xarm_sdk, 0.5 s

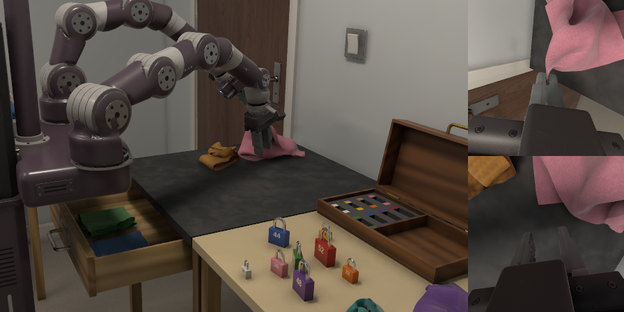R 617 62 877, 20 8 -98, 90 39 21, 35. L 653 210 978, 65 -6 -76, -76 4 -65, 3. Base. Camera -203 -1276 1363, 45 84 -31, 88 -47 2
right.set_servo_cartesian([616.8, 62.2, 877.4, 167.7, 0.0, 113.2])
right.set_gripper_position(316)
left.set_servo_cartesian([653.5, 210.4, 977.5, -139.6, -1.3, -94.0])
left.set_gripper_position(25)
base.move(0.0, 0.0, 0.0)

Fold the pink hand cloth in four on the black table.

right.set_servo_cartesian([619.2, 64.4, 868.8, 167.5, -0.2, 117.6])
left.set_servo_cartesian([661.1, 201.7, 1004.2, -139.6, -1.3, -94.0])
left.set_gripper_position(49)
base.move(-0.2, 0.0, 0.0)
